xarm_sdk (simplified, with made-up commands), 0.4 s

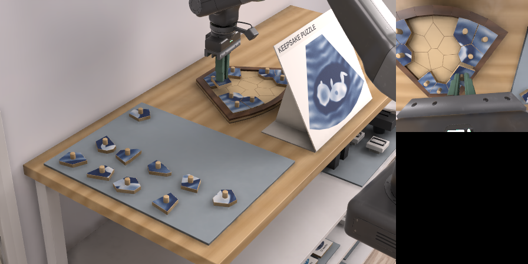R 705 -146 59, 0 0 -100, -16 99 0, 11. Base. Camera -273 1090 874, 55 -64 -53, -76 -65 1
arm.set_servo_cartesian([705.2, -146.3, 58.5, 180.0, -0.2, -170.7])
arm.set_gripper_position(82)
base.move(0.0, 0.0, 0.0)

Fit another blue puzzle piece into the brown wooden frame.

arm.set_servo_cartesian([705.3, -144.4, 59.0, 180.0, -0.2, -170.7])
arm.set_gripper_position(0)
base.move(0.1, -0.1, 0.0)
